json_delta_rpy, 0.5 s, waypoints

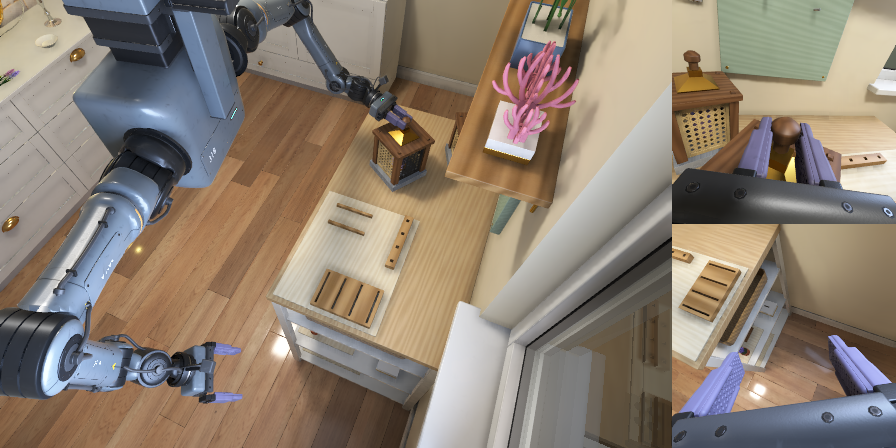R 212 -456 1062, 58 24 -77, 37 -93 -1, 94. L 488 464 1054, 88 -44 -18, -44 -90 0, 28. Base. Camera 507 -608 2045, -13 52 -84, 97 23 -2

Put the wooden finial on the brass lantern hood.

{"left": {"position": {"x": 0.5, "y": 0.6, "z": -3.4}, "rotation": {"roll": -0.1, "pitch": -0.4, "yaw": 0.2}, "grip": 0.00}, "base": {"forward": 0.0, "left": 0.2, "turn_left": 0.0}}
